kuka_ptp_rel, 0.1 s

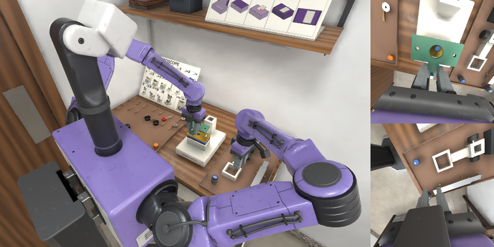R joints 130 43 51 115 -43 -84 -8, 451 -171 172, 0 0 -100, 100 0 0, 22. L joints 146 9 33 107 -16 -60 -103, 458 90 172, 0 1 -100, 25 -97 -1, 25. Torso joints 824. Base. Camera -64 -403 812, 53 55 -64, 72 -69 0

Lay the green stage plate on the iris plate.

R: PTP_REL {A1 -0.01, A2 0.05, A3 -0.01, A4 -0.01, A5 -0.02, A6 0.00, A7 -0.05}
L: PTP_REL {A1 -0.39, A2 -0.20, A3 -0.08, A4 -0.12, A5 -0.27, A6 0.37, A7 0.00}
L: GRIP(0.3)
